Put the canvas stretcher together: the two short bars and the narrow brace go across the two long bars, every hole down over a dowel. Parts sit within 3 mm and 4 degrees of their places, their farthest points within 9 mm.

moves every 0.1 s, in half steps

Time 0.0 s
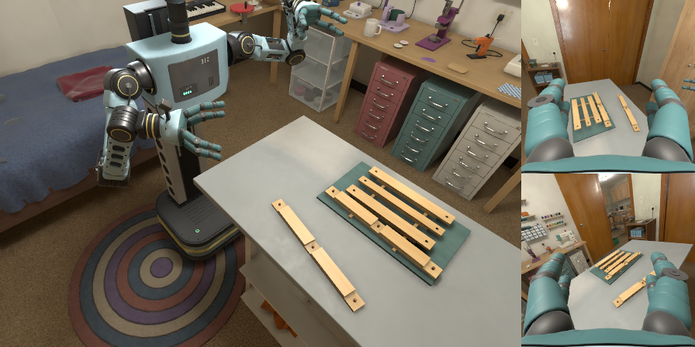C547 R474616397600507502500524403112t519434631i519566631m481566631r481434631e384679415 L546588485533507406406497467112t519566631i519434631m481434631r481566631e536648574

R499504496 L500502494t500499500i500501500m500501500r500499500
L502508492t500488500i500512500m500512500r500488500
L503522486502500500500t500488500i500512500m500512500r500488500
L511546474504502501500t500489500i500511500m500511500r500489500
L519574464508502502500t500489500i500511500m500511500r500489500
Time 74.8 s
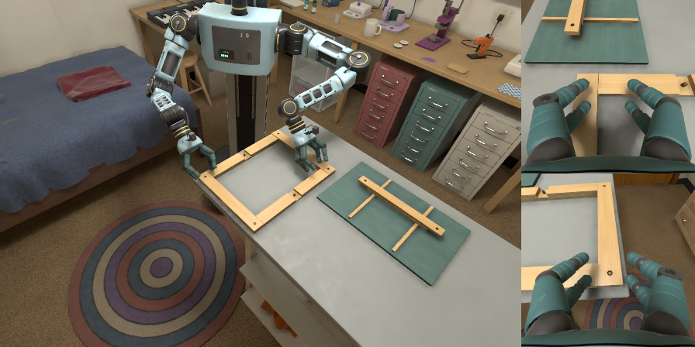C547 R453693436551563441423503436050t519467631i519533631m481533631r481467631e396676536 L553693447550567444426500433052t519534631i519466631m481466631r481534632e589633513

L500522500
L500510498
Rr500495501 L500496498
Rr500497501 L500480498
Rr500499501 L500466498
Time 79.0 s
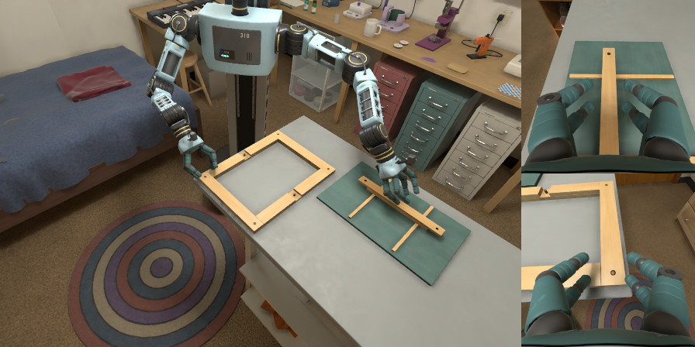C547 R454693437552563442423504436050t519467631i519533631m481533631r481466631e395677536 L619684405552563442426500433040t519528631i519472631m481472631r481528631e587632510

L494520492
Rr500519498 L494530492
L495536495
L497536495
Rr500519498 L497530495
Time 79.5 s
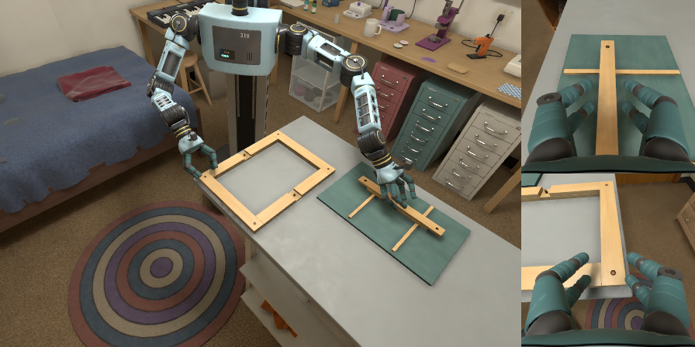C547 R454693437552563442423504436050t519467631i519533631m481533631r481466631e395677536 L618690404552563442426500433040t519528631i519472631m481472631r481528631e585634508

L497520497
L499510498
Rr500520498
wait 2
Lm500509501r500491501
Rr500520497
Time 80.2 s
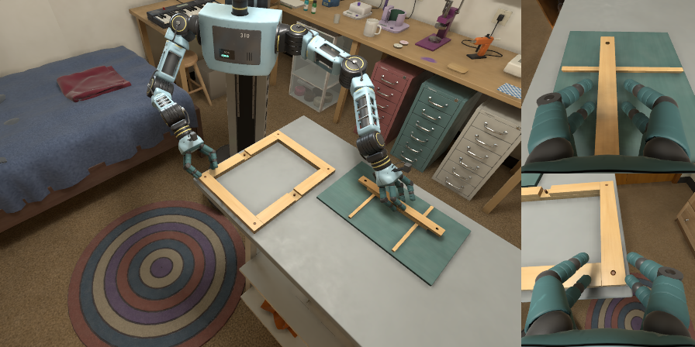C547 R454693437552563442423504436050t519467631i519533631m481533631r481466631e395677536 L619692404552563442426500433040t519528631i519472631m481474631r481527631e585635508

Lm500509501r500490500
Lm500510500r500489499
Rr500520497 Lm500510500r500488499
Lm500512498r500488498
Rr500521497 Lm500512498r500488498
Lr500488497
hold
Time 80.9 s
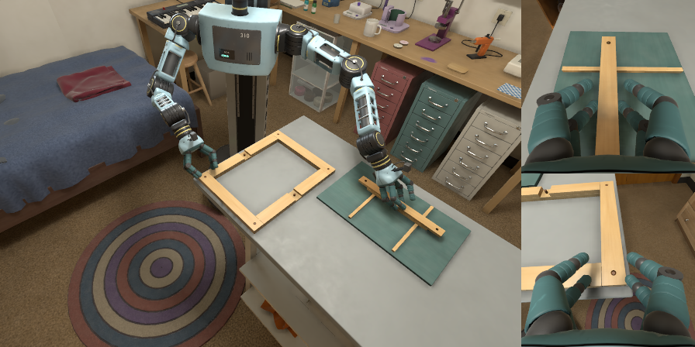C547 R454693437552563442423504436050t519467631i519533631m481533631r481467631e396677536 L619692404552563442426500433040t519528631i519472631m481479634r481521634e585635508

hold
L497494495
L497484495
L497464495
L497448497
L497450497
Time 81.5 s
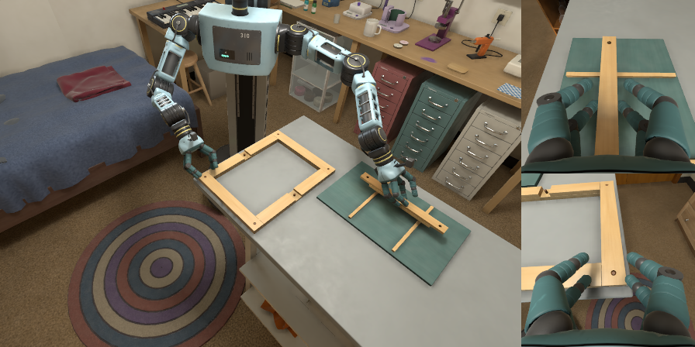C547 R454693437552563442423504436050t519467631i519533631m481533631r481467631e395677536 L618685404552563442426499433040t519528631i519472631m481479634r481521634e586633509

L497462497
L499478498
hold
Rr500521497
hold
hold
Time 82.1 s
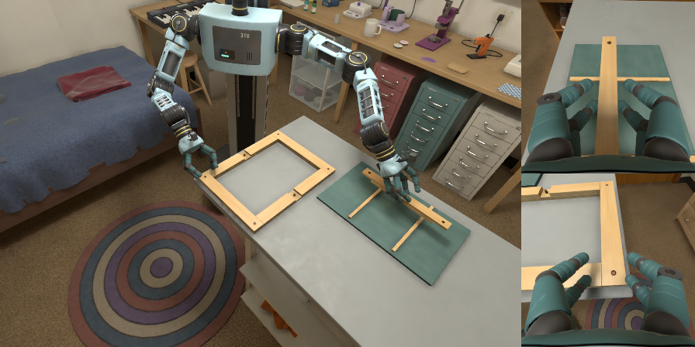C547 R454693437552563442423504436050t519467631i519533631m481533631r481467631e395677536 L619681404552563442426499433040t519528631i519472631m481479634r481521634e587631510

L483502502
L463502507
Rr500522497 L432500518500498500500
L405500526e515488516
L383500532
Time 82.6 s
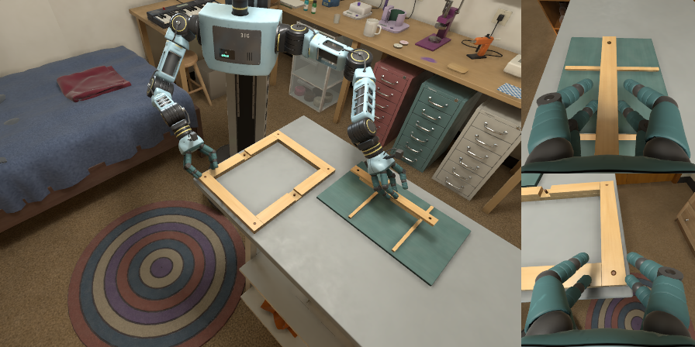C547 R454693437552563442423504436050t519467631i519533631m481533631r481467631e395677536 L607681408552563442426499433040t519528631i519472631m481479634r481520634e589631512

L373502536
L367502539
L365502538
L364502540
L364502540502498500500
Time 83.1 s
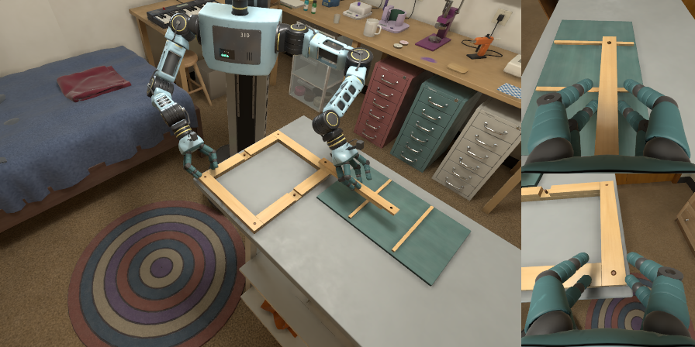C547 R454693437552563442423504436050t519467631i519533631m481533631r481467631e396677536 L580681417552562442426499433040t519528631i519472631m481479634r481520634e589630512

L364502540e471494466
L365502538
L365502538
L365502538
L364502540
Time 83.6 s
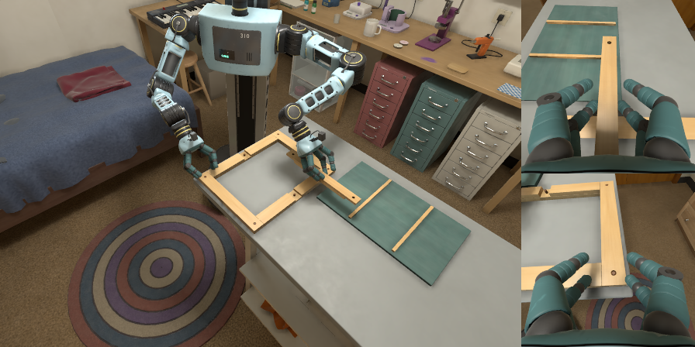C547 R454693437552563442423504436050t519467631i519533631m481533631r481467631e395677536 L552681426553563443427499432040t519528631i519472631m481479634r481520634e581629505

L364502540502498500500
L364502540
L365502538
L365502538e409494452
L369506537e402476455
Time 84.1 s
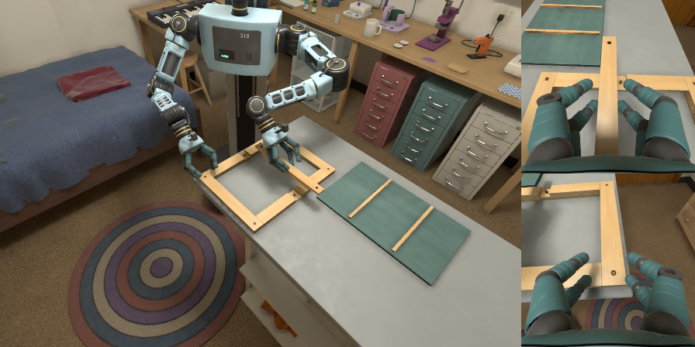C547 R454693437552563442423504436050t519467631i519533631m481533631r481467631e396677536 L524681435553563443427499431040t519528631i519472631m481479634r481520634e566631494

L391522532502500500500e410478465
L418536523e426492475
L451544513
Rr500523497 L479540503
L492526498502500500500
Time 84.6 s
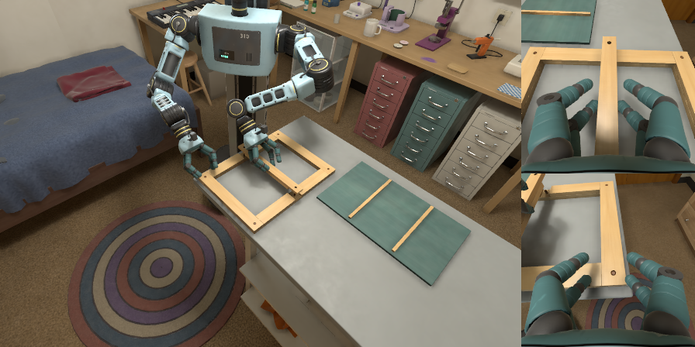C547 R454693437552563442423504436050t519467631i519533631m481533631r481467631e396677536 L511688440553563444428499431040t519528631i519472631m481479634r481520634e551629490

L499514498
hold
L499504498
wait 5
L499504496
hold
hold
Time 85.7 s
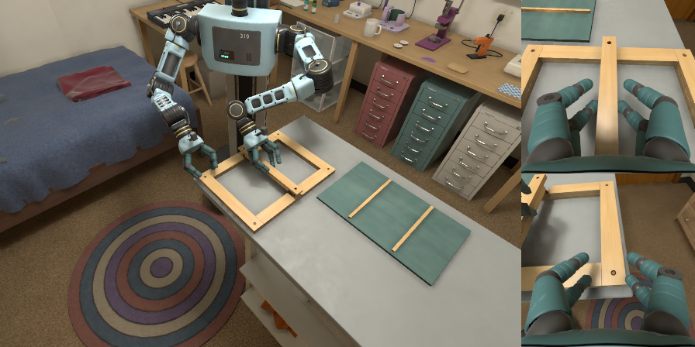C547 R454693437552563442423504436050t519467631i519533631m481533631r481467631e396677536 L511689440553563444428500431040t519528631i519472631m481479634r481520634e551630489

hold
L497506497502500499500
Rr500523496 L497510497505500497500
L497512497
L499510498503500497500
hold
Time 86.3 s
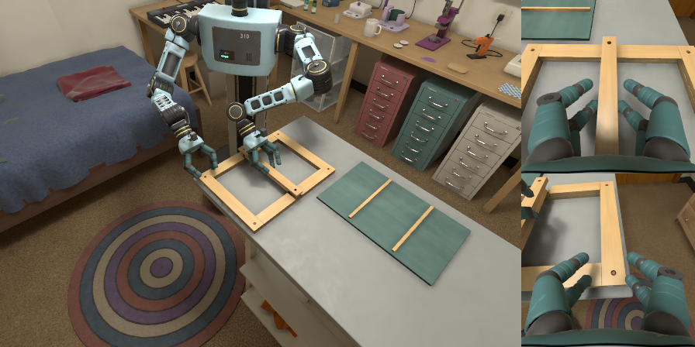C547 R454693437552563442423504436050t519467631i519533631m481533631r481467631e396677536 L511690440554564445428502431040t519528631i519472631m481479634r481520634e550631489

hold
hold
L497502495
hold
hold
L497502497
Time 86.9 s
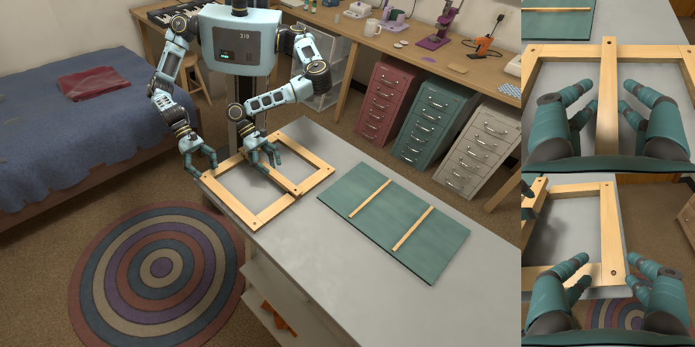C547 R454693437552563442423504436050t519467631i519533631m481533631r481467631e396677536 L511690440554563445428503431040t519528631i519472631m481479634r481520634e550631489

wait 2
L497508497
L497512497
L499516498
L499516496
L499516496
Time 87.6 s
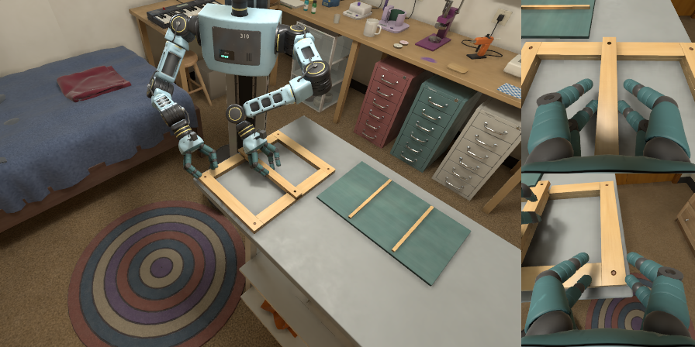C547 R454693437552563442423504436050t519467631i519533631m481533631r481467631e396677536 L511692440554563445428503431040t519528631i519472631m481479634r481520634e549632489

L499514498
L499510498
hold
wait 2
L499504496m500506499r500494499
Lm500499500r500499500
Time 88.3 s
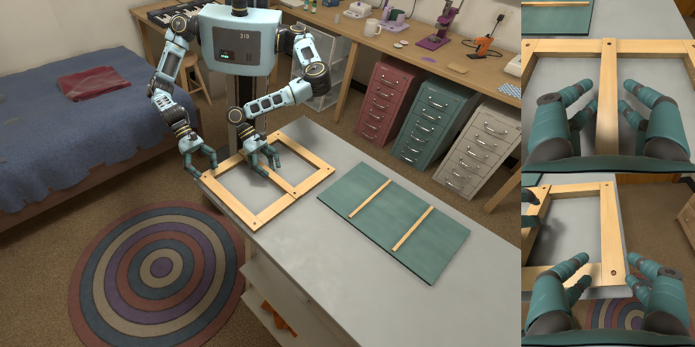C547 R454693437552563442423504436050t519467631i519533631m481533631r481467631e396677536 L511694440554564445428502431040t519528631i519472631m481478635r481521634e549633489

L499506498t500502500i500498500m500498500r500502500
L499502498t500505500i500495500m500496499r500504499
L499486498t500503500i500497500m500496499r500505499
L500468498500500500500t500499500i500501500m500496499
L514460512498500501500t500497500m500491498r500509498
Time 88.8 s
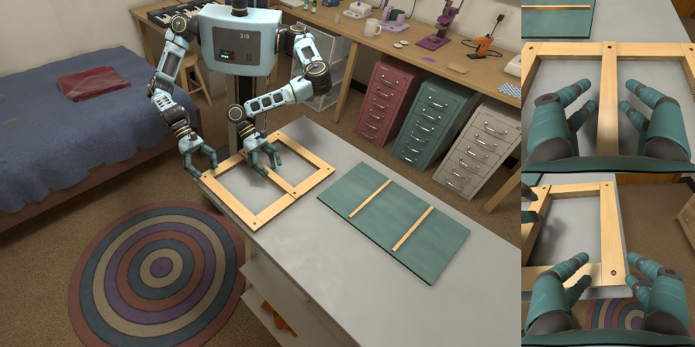C547 R454693437552563442423504436050t519467631i519533631m481533631r481467631e396677536 L511691440554563445427502431045t519530631i519470631m481473634r481526633e550632489

L529466526497500503500m500495498r500505498e541470508
L532492529m500498498r500502498e537474507
Rr500522496 L525520523500500502500e523488506
Rr500521496 L514534512m500502499e506500501
L505536503r500499500e498508500
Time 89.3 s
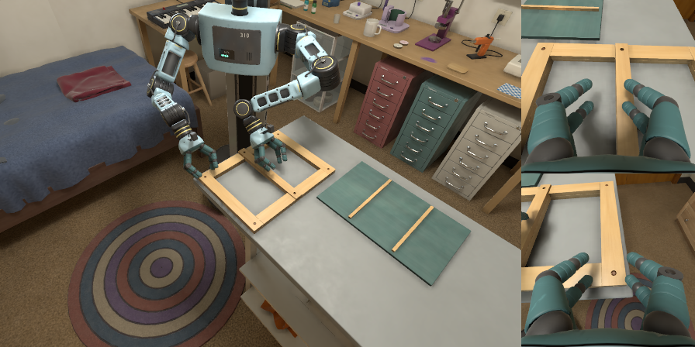C547 R454693437551563442423504436050t519467631i519533631m481533631r481469631e396677536 L516691445553563444427500431042t519529631i519471631m481471631r481529631e556628491

L498532500e496510499
Rr500520497 L498530500e492514498
Rr500518497 L499524496e494512499
hold
Rr500517498 L499510498
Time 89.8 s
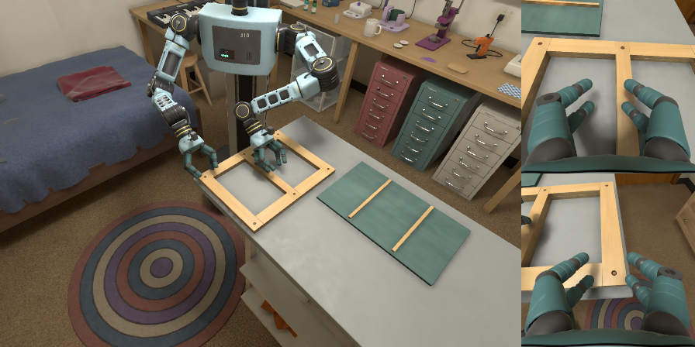C547 R454693437551563441423503436050t519467631i519533631m481534631r481471630e396677536 L516693445552563443428497431042t519529631i519471631m481471631r481528630e555629491

Rr500516498 L499498498
Rm500499500r500515498 L499480496
Rr500514498 L499466496
L499468496
Rr500514499
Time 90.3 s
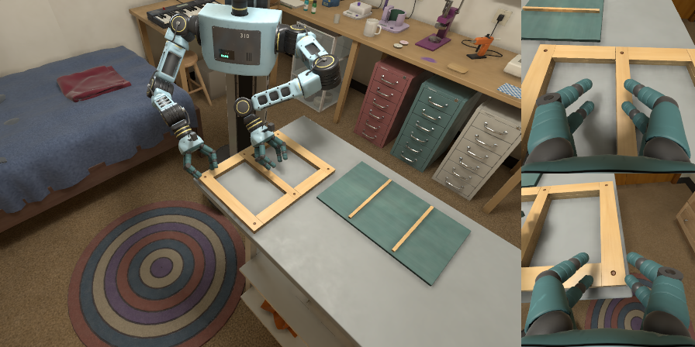C547 R454693437551563442423503436050t519467631i519533631m481533631r481470631e396677536 L516688445553564444427500431042t519529631i519471631m481471631r481529631e557627491

Rr500514499
Rr500513499
hold
Rr500513499
R495518497t500489500i500512500m500512500r500500502 L499496498t500512500i500488500m500488500r500512500
R495504497t500485500i500515500m500515500r500493502 L499484498t500519500i500481500m500481500r500519500
R494474499r500490502 L503464505
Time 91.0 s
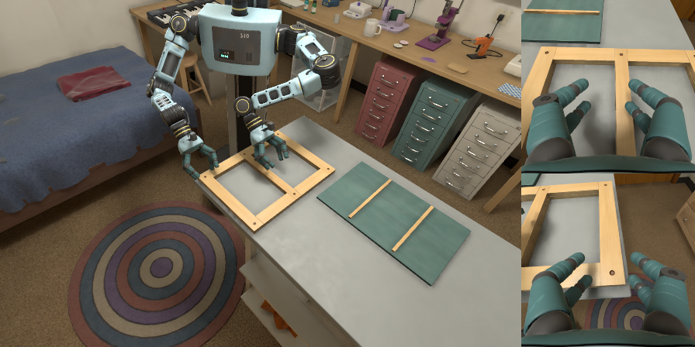C547 R453693436551563442423503436067t519458632i519541631m481541631r481467632e395677536 L516687445553564444427500431061t519539631i519462631m481462632r481537632e557626491

R494434507r500488502 L514442520e522460510
R484404529r500488500e476482498 L532430545e538446520
R467400564r500492499 L548432570r500502500e550438529
R453416589i500501500r500495498 L558442583e559444537
R446430600 L559450585e562456542
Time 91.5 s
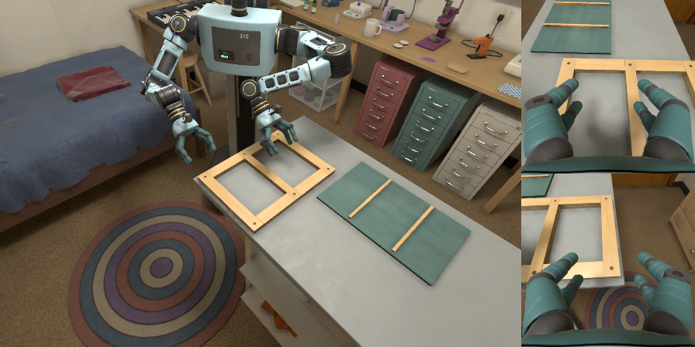C547 R450679442549564441423500436079t519452631i519547631m481547631r481454632e389674538 L522676452552564443427499432079t519548631i519452631m481453631r481547631e566616496

R450444591 L552460573e554472538
R462460571 L540472555e540480531
R476476546 L526484535e524488518
R488488524 Le508492508
hold
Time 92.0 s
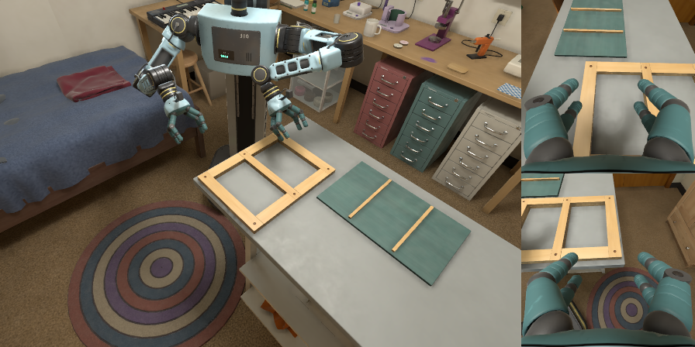C547 R441669457549564441423500436079t519452631i519548631m481548631r481452631e380674546 L531669464553564444427500432079t519548631i519452631m481452631r481548631e575611502

hold
hold
hold
hold
L501498504
R501496504 L500496506
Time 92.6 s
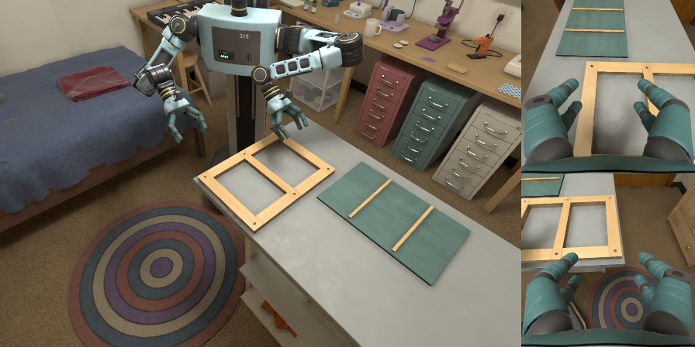C547 R441669458549564441423500436079t519452631i519548631m481548631r481452631e380674546 L531669465553564444427500431079t519548631i519452631m481452631r481548631e574611502

R502496507 L502496507
hold
hold
hold
L500500502
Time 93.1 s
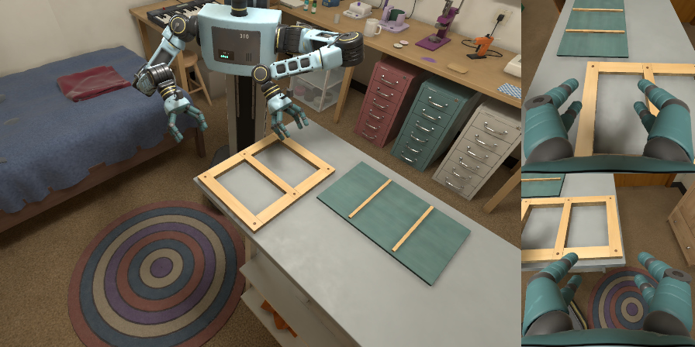C547 R441668458549564441423500436079t519452631i519548631m481548631r481452631e380674546 L531668465553564444427500431079t519548631i519452631m481452631r481548631e575611502

hold
hold
hold
hold
hold
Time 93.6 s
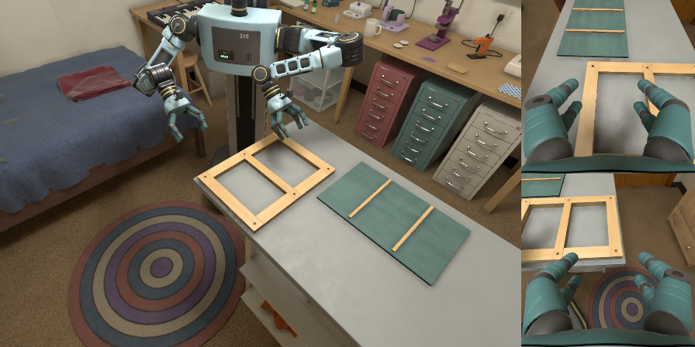C547 R441668458549564441423500436079t519452631i519548631m481548631r481452631e380674546 L531668465553564444427500431079t519548631i519452631m481452631r481548631e575611502

done
